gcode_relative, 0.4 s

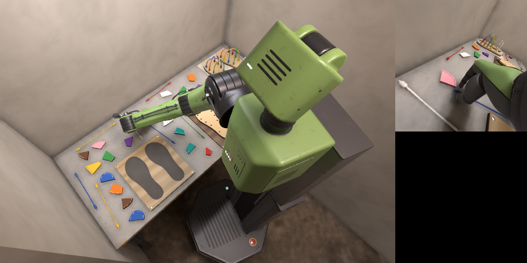R 297 -533 25, 6 -20 -98, -84 -54 6, 8, tips 15 30 125, 15 63 125, 7 44 74, -10 40 66. Base. Camera 311 186 1105, -20 -45 -87, -92 38 1

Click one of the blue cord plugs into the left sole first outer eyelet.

G91 G1 X-1.0 Y-0.5 Z-3.2 A0.3 B0.0 C0.0 S8.0
